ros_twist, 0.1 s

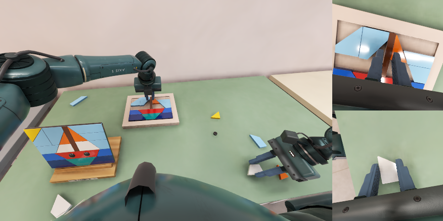R 218 -323 37, 7 57 -82, 99 -12 1, 30. L 597 0 57, 26 -1 -97, -5 -100 0, 17. Base. Head -8 46. Camera 109 -11 459, 69 -10 -72, -14 -99 0

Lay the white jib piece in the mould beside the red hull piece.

right_twist: {linear: {x: 0.138, y: 0.136, z: 0.057}, angular: {x: 0.00, y: 0.04, z: 0.04}}
right_gripper: {position: 0.022}
left_twist: {linear: {x: 0.017, y: 0.135, z: 0.049}, angular: {x: -0.01, y: 0.19, z: 0.00}}
left_gripper: {position: 0.017}
cmd_vel: {linear: {x: 0.000, y: 0.000}, angular: {z: 0.00}}
head: {pan: 0.00, tilt: 0.00}
